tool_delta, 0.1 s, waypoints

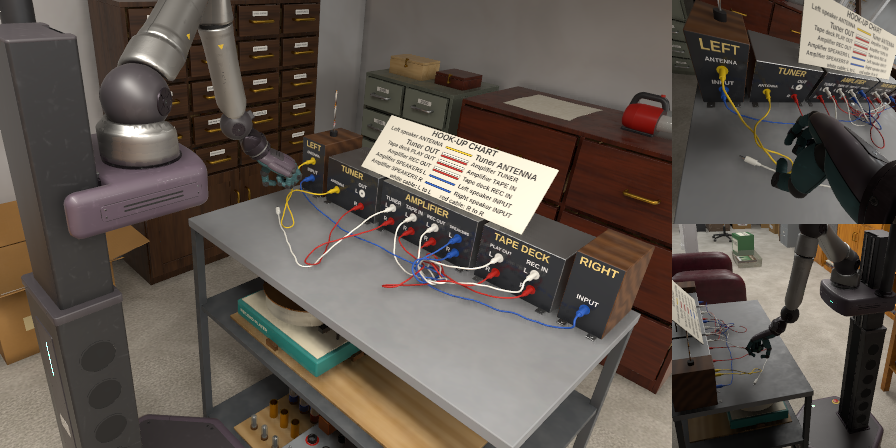R -112 600 1354, -4 97 25, 99 0 13, 12, tips 17 28 106, 17 66 108, 7 44 74, -10 40 66, -21 39 59. Base. Camera 697, 3 46 89, 100 -6 0

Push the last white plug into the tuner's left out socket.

R501497504500500501501t500500500i500500500m500500500r500500500l500500499 B500500501
